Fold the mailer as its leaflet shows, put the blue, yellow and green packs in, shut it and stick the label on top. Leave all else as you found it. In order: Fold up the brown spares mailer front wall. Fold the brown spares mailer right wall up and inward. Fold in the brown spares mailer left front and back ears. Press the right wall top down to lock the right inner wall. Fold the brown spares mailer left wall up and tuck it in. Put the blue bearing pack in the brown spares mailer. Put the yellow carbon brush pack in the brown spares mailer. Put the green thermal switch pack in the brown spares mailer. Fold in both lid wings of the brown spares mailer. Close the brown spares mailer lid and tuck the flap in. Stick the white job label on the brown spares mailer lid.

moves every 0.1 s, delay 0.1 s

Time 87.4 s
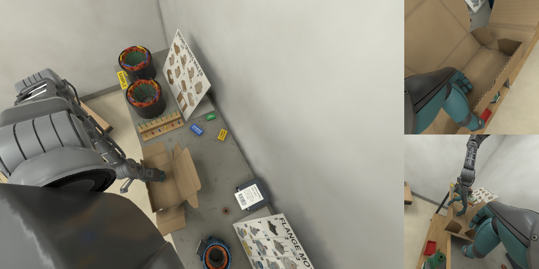C568 R453692206499593538497462593042t515518625i521575626m504576625r488576622e511616106 L432722279473596500404473501071t515496624i521409625m504411625r488414622e387599325 E555569

R517499508497498500500
R533498517495496499500
R546496524494494499500
R547495525494493499500e533503509
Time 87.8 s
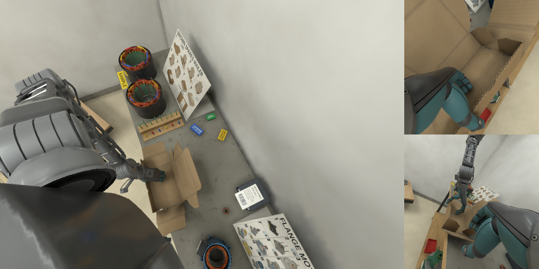C568 R460692209498594534495466594042t515519625i521575626m504576625r488576622e514615106 L432722279473596500404473501071t515496624i521408625m504411625r488414622e388599325 E555569

R549493526494493499500e544506517
R548494526493493499500e551506523
R547494525493493500500
R548495526493493500500
